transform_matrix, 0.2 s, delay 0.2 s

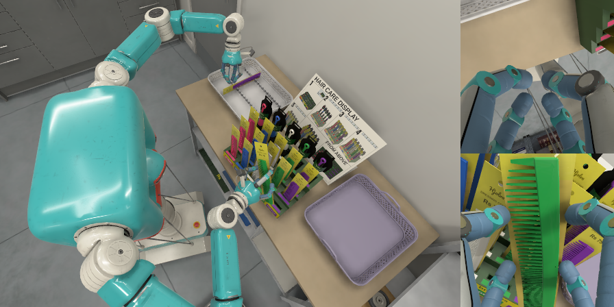R 477 -109 269, 79 53 -29, 47 -85 -24, 63, tips 0 -38 122, 38 0 122, 0 38 122, -38 0 122. L 474 359 263, -8 -31 -95, 78 -61 13, 16, tips 0 15 123, 15 0 123, 0 -15 123, -15 0 123. Base. Camera 275 -353 981, 14 44 -89, 97 -23 4
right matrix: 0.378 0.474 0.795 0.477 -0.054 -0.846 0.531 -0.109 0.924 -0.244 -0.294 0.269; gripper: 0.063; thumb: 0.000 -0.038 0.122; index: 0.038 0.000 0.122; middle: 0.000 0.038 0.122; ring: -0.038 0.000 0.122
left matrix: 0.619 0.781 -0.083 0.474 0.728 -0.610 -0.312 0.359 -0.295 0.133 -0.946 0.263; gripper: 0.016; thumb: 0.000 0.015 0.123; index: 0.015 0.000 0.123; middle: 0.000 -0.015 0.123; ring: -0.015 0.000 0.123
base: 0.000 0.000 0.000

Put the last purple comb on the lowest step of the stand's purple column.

right matrix: 0.355 0.312 0.881 0.499 -0.490 -0.740 0.460 -0.114 0.796 -0.595 -0.110 0.226; gripper: 0.048; thumb: 0.000 -0.016 0.115; index: 0.006 0.000 0.111; middle: 0.000 0.007 0.110; ring: -0.006 0.000 0.110
left matrix: 0.539 0.841 -0.044 0.491 0.824 -0.538 -0.180 0.434 -0.175 0.061 -0.983 0.200; gripper: 0.015; thumb: 0.000 0.014 0.123; index: 0.014 0.000 0.123; middle: 0.000 -0.014 0.123
